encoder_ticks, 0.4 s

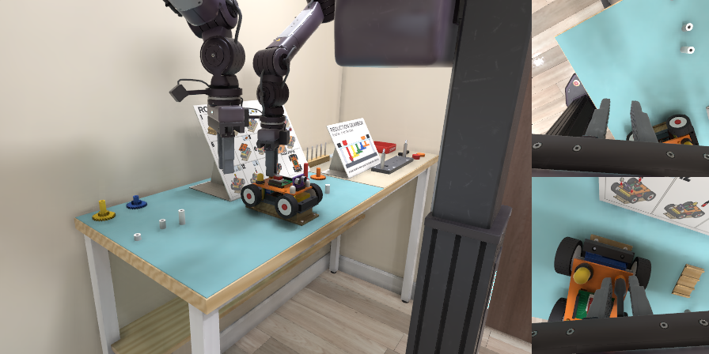R joints 93 10 -127 101 -54 -5 -22, 379 -30 100, 0 0 -100, 36 -93 1, 22. L joints 95 63 -119 136 -71 -16 40, 294 224 181, 0 0 -100, 87 -50 0, 27. Torso joints 853. Base. Camera -200 694 364, 61 -74 -29, -77 -64 1
3101,2158,603,3199,1437,1996,1799,22,3130,2766,698,3599,1239,1869,2504,27,853,0,0,2048

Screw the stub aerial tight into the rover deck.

3103,2158,602,3200,1439,1997,1215,22,3132,2766,699,3601,1237,1871,2505,27,852,0,0,2048
